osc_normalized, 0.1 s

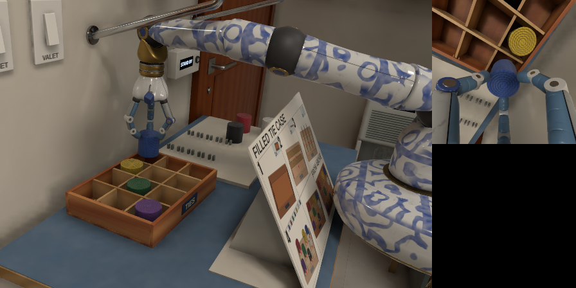R 703 51 946, 0 1 -100, 100 -4 0, 49, tips 0 -33 146, 27 16 145, -28 16 146. Base. Camera 213 905 1337, 31 -87 -39, -92 -37 10

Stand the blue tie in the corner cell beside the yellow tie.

[0.000, 0.002, -0.077, 0.000, 0.000, 0.000, 0.52, 0.000, 0.000, 0.000, 0.000, 0.000, 0.000, 0.000, 0.000, 0.000, 0.000, 0.000, 0.000]
